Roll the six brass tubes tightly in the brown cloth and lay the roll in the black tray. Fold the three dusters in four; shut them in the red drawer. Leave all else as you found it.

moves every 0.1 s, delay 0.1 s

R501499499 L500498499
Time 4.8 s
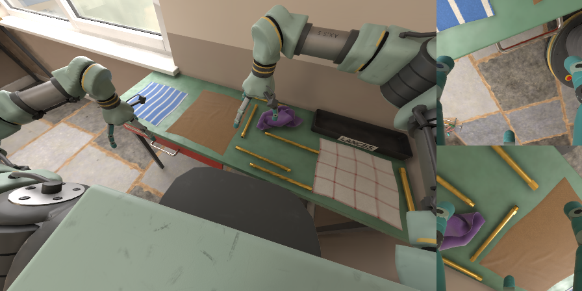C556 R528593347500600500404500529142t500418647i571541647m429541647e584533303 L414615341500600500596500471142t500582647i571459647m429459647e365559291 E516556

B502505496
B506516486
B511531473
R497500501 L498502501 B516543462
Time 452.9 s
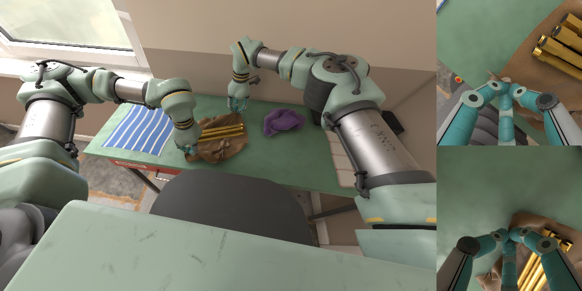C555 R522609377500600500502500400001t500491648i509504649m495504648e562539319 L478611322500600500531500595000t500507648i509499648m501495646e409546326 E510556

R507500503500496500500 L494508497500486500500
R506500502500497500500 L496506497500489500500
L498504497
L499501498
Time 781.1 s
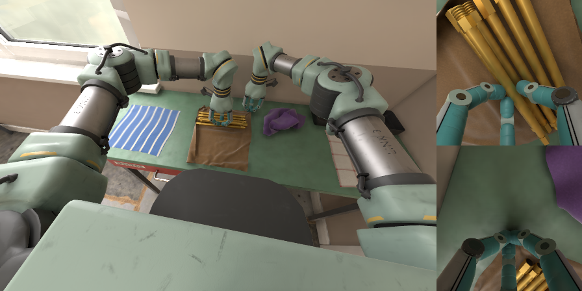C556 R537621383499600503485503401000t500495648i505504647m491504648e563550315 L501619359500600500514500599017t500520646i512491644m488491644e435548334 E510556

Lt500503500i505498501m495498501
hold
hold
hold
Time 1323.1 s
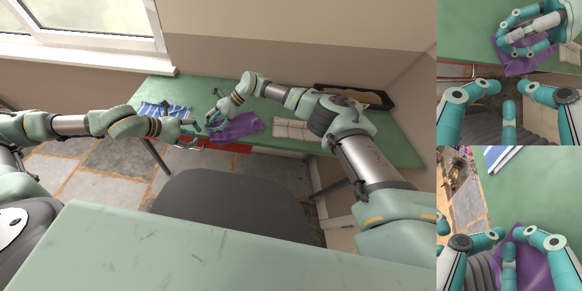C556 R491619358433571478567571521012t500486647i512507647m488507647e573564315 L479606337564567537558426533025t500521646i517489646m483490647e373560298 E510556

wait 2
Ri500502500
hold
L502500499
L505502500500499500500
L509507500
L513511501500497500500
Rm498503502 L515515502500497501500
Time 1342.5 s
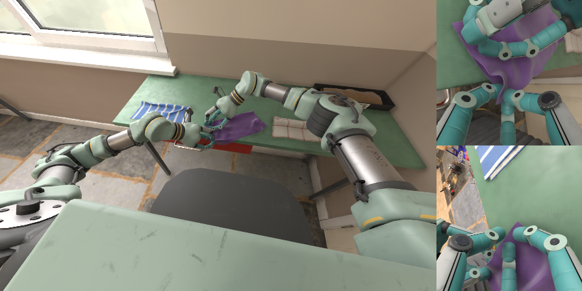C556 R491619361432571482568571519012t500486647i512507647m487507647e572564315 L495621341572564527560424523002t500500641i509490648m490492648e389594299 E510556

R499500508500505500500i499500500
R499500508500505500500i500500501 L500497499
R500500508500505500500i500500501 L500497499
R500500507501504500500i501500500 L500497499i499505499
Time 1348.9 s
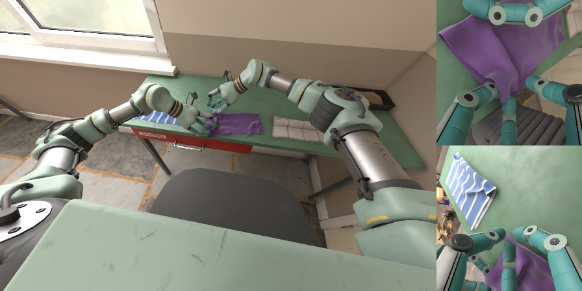C556 R494611381430571509570571491012t500486647i512507647m488507647e573560316 L491617352569572504572430505019t500533647i509495647m491495647e393584310 E510556

R518489498500507498500t500484500i514508500m486508500 L492499496
R532482498499512496500t500476500i521512500m479512500 L487499495
R542479497498517494500t500474500i524514500m476514500e539473492 L487499494
R548478496497520494500t500479500i520512500m480512500e541467489 L486499495e489494493
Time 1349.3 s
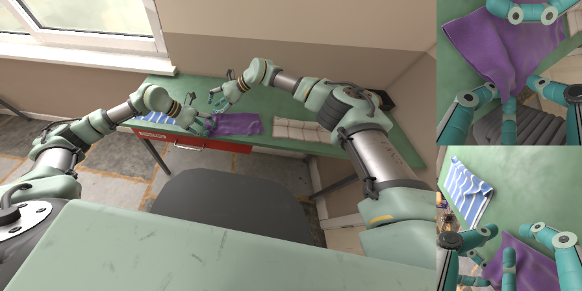C556 R498609381432572513571569487039t500471647i524513647m477513647e578558315 L489617352569572505572430505019t500534647i509495647m491495647e391583309 E510556

R551481495496521493500e540467487 L486499495
R551484494495522494500e536470486 L486499495
R551487494494522494500 L485498495
R550490494493522495500 L482496495
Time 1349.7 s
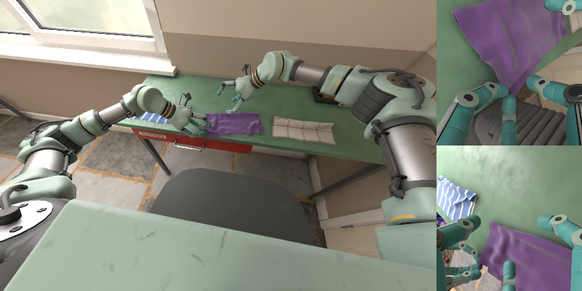C556 R514603380441577524570564468082t500451647i543525647m458525647e591547311 L484617351569572505572431505019t500534647i509495647m491495647e387581306 E510556

R550492494492522495500 L479493495500499500500
R549493493492523496500 L478491496499495498500
R550494493492523496500 L478491496498491496500
R549494493492523496500 L481492497498487494500
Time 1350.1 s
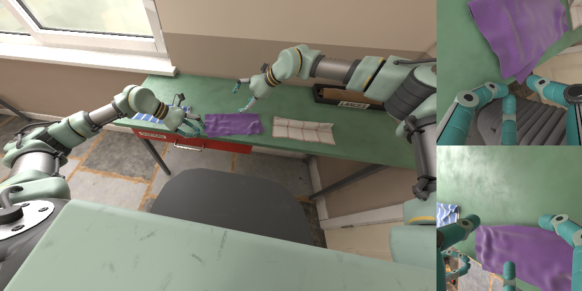C556 R529601379452582531563557447083t500451647i543525647m457525647e600540306 L478616349570572505571430505019t500534647i509495647m491495647e382579302 E510556

R549494493493522495500 L485493498497484493500
R549495493492522495500 L488494500497482492500
R550495493492523495500 L490495500497481491500
R549495494492523495500 L491496501497481491500
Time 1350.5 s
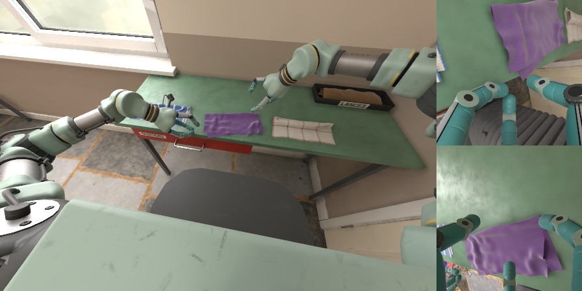C556 R545600377464587534550549429083t500451647i543525647m457525647e607534301 L473614349573567514565426518019t500534647i509495647m491495647e376578295 E510556

R549495494492523495500 L492496501497481491500
R549495494493522495500 L492496501496481491500
R549494494493522495500e506486491 L492496501496481491500
R550495494493523495500e505487492 L492495500497481491500
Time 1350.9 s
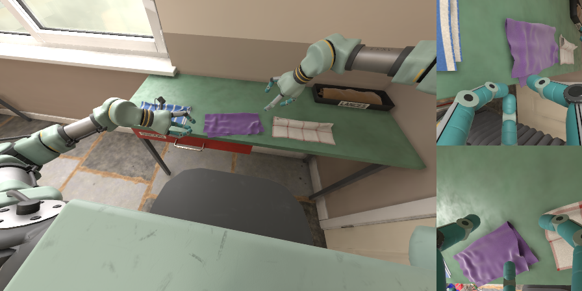C556 R561599376477591534533540414083t500451647i543525647m457525647e611529297 L470613351575561527552421533019t500534647i509495647m491495647e372577289 E510556

R549494494492523496500e502486494 L492495500497480491500
R549495494492523496500e502490495 L493495500497480491500
R549494494492523496500 L493495500497480491500
R549495494492523495500 L493496500496481491500
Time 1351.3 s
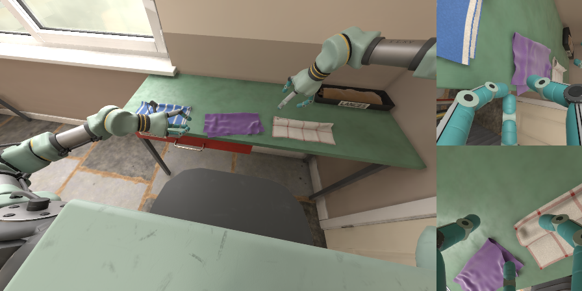C556 R576598374489595530512531406083t500451647i543525647m457525647e613525294 L467612352573555541535418546019t500534647i509495647m491495647e369577283 E510556

R548495495493522495500 L493495501497481491500
R541496495494519496500 L493496501497484492500
R533496496495515496500 L495497500498487494500
R521497497 L497497500499491496500
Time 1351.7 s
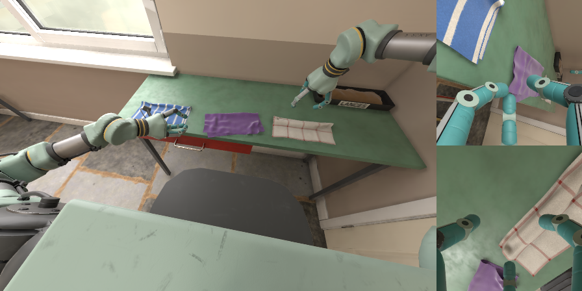C556 R592597372500597524490524403083t500451647i543525647m457525647e613523293 L465611353568550553517418554019t500534647i509495647m491495647e368580279 E510556

R511498498498505498500 L499498499499495498500
hold
hold
L500499499
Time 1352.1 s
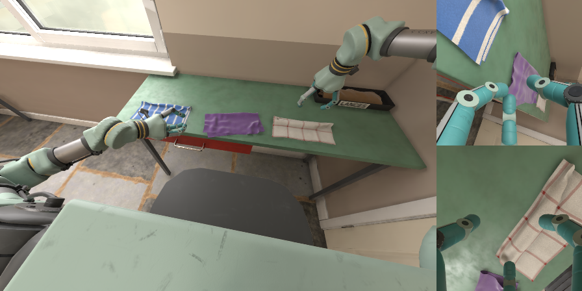C556 R597596372504598520482521404083t500451647i543525647m457525647e613522293 L464610353566548558510418557019t500534647i509495647m491495647e368582277 E510556

hold
B496500500
B483500500
B467500500
B455500499
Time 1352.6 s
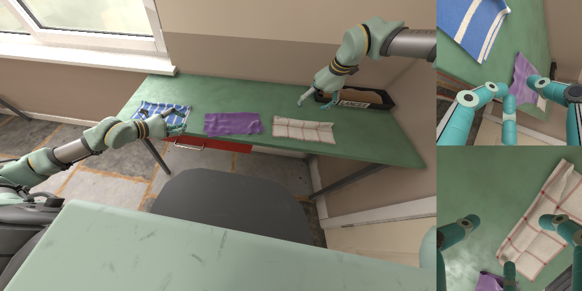C556 R597597371504598520482520404083t500451647i543525647m457525647e612522291 L463611352566549557510419557019t500534647i509495647m491495647e368582275 E510556

L499495493 B454500499
B463500499
B481500500
hold
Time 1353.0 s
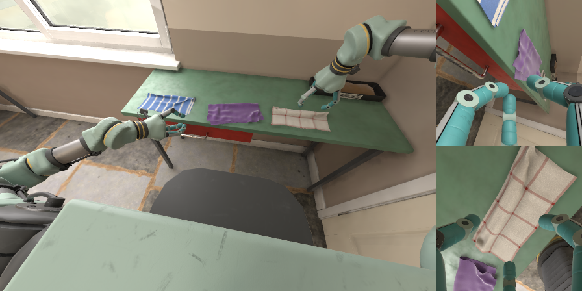C556 R597597372504598521483522404083t500451647i543525647m457525647e613524295 L463611352565548559510418556019t500534647i509495647m491495647e369585277 E510556

hold
R501501502
hold
hold
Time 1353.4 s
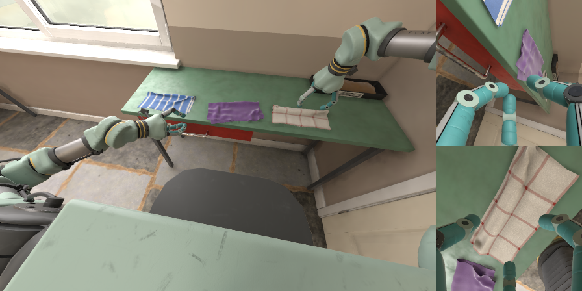C556 R597600374504598520483520404083t500451647i543525647m457525647e613525295 L464613354565549558510419557019t500534647i509495647m491495647e369585276 E510556

hold
hold
hold
hold
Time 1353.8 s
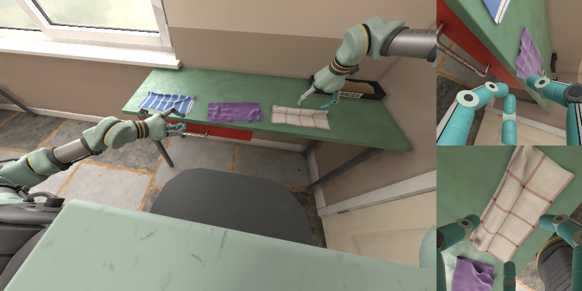C556 R597598374504598521483521404083t500451647i543525647m457525647e613524296 L463612354565548558510418557019t500534647i509495647m491495647e369585277 E510556

hold
hold
hold
hold
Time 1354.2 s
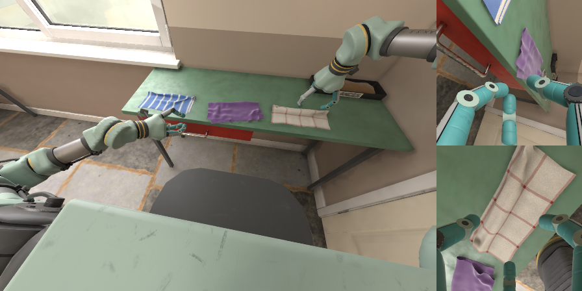C556 R597599374504598520483521404083t500451647i543525647m457525647e613524295 L463612354565548558510418557019t500534647i509495647m491495647e369585277 E510556

L500505499t500495500i516491500m484491500
L500513500
L499524500
L499532501i507496500m493496500
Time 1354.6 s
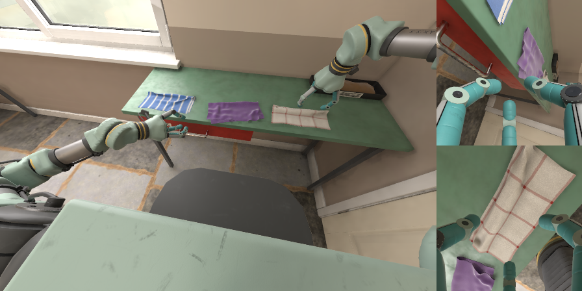C556 R597599374504598520483521404083t500451647i543525647m457525647e613524295 L463615354565548558510418557035t500529647i520488647m480488647e369585277 E510556

L498538501
L499540501
L500540503
L502540505
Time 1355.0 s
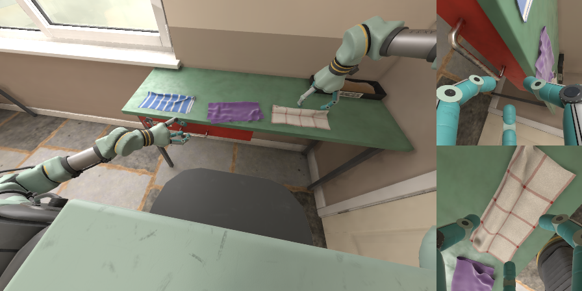C556 R597599374504598520483521404083t500451647i543525647m457525647e613524295 L463627355565548558510418557041t500529647i525486647m476486647e371591275 E510556

L504539510e514521505
L506536512e515519509
L505524511
L503512506
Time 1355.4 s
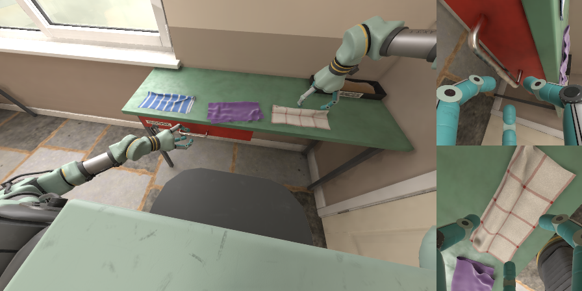C556 R597599374504598520483521404083t500451647i543525647m457525647e613524295 L464639358565548558510418557041t500529647i525486647m475486647e375597275 E510556

L501503502
hold
hold
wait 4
L500499499
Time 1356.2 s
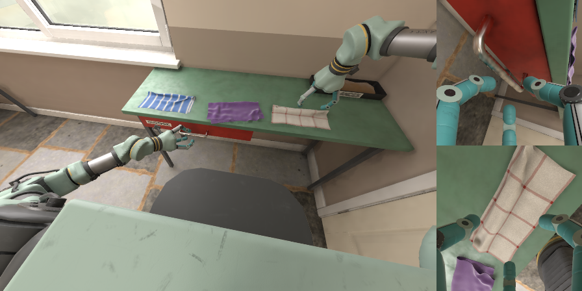C556 R597598374504598520483521404083t500451647i543525647m457525647e613524295 L464641359565548558510418557041t500529647i525486647m475486647e377599276 E510556

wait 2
L504507508
L507515515
L510518520
L509515518
L506509512
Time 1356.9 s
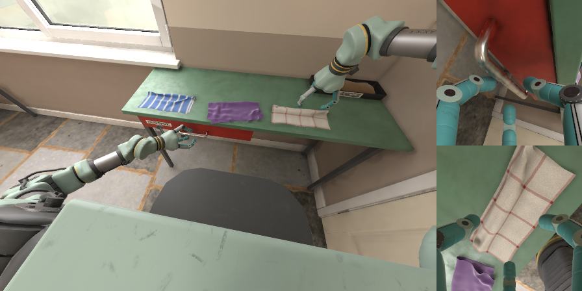C556 R597598374504598520483521404083t500451647i543525647m457525647e613524296 L466645363565548558510418557041t500529647i525486647m475486647e379601279 E510556

hold
hold
hold
L501498499
